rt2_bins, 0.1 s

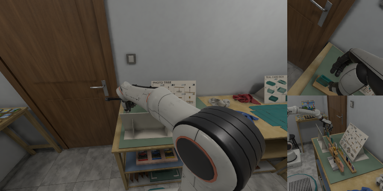R 608 219 127, 0 -1 -100, 100 0 0, 26, tips 21 43 177, 34 90 178, 9 90 178, -14 57 94, -30 56 84. Base. Camera 30 149 635, 84 -8 -53, -9 -100 0

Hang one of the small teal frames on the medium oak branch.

0 128 129 122 128 128 128 206 128 128 128 128 128 128 128 128 128 128 128 128 128 128 128 128 128 128
